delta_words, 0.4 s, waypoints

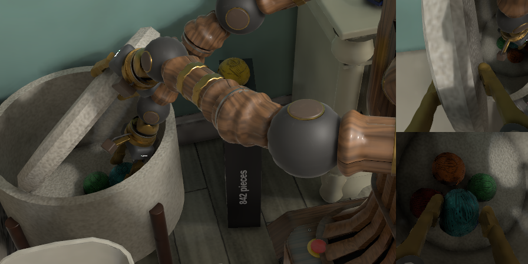R -242 1046 905, -45 89 -6, -39 -14 91, 58. L -203 711 836, -55 63 54, 65 74 -20, 51. Camera 1281, -4 71 70, 100 6 0

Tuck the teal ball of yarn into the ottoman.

R right 3 down 2 away 2 tipright 1 open 42 L left 5 up 4 near 2 tipaway 1 ccw 1 tipleft 2 close 3
